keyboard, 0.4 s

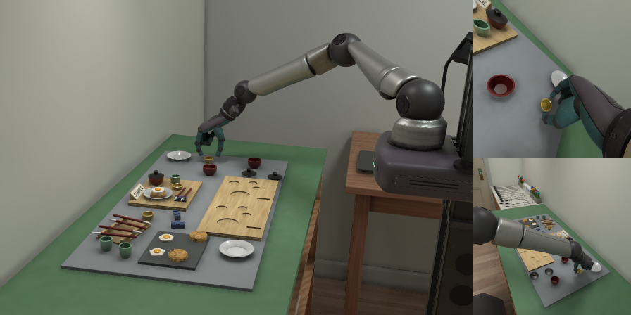R -74 643 1819, 0 100 0, -100 0 8, 25, tips 15 19 125, 15 74 125, 6 43 74, -10 40 67, -21 39 60. Base. Camera 689, 1 34 94, 100 -3 0

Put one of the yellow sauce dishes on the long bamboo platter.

> f9 x1
